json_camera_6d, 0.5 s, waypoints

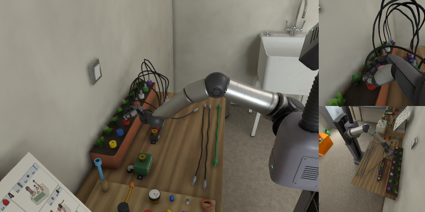R -156 39 1140, -87 28 40, 18 -58 80, 20, tips 12 23 105, 20 55 105, 5 56 105, -8 33 55. Base. Camera 808, -5 -83 -56
{"arm": {"position": [-0.156, 0.039, 1.140], "rotation": [-0.457, -0.766, -0.453, 0.180, -0.578, 0.796], "gripper": 0.020, "thumb": [0.012, 0.023, 0.105], "index": [0.020, 0.055, 0.105], "middle": [0.005, 0.056, 0.105], "ring": [-0.008, 0.033, 0.055]}, "base": [0.000, 0.000, 0.000]}

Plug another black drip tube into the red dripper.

{"arm": {"position": [-0.160, 0.031, 1.132], "rotation": [-0.798, -0.587, -0.137, 0.268, -0.549, 0.792], "gripper": 0.021, "thumb": [0.012, 0.022, 0.105], "index": [0.020, 0.056, 0.105], "middle": [0.005, 0.057, 0.105], "ring": [-0.009, 0.034, 0.055]}, "base": [0.000, 0.000, 0.000]}
